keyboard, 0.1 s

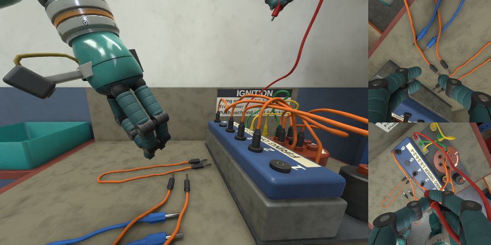R 219 -210 344, 0 100 0, 86 0 -51, 0, tips 0 -7 143, 12 7 146, -12 10 148. L -62 78 188, 28 94 18, -73 9 68, 24, tips 0 21 145, 12 -20 147, -12 -20 146. Base. Head -4 13. Camera 1069, 0 23 97, 100 0 0

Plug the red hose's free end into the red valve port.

R> d4 r1 s1 e2 L> d5 f4 s5 k1 e7 j4 x1
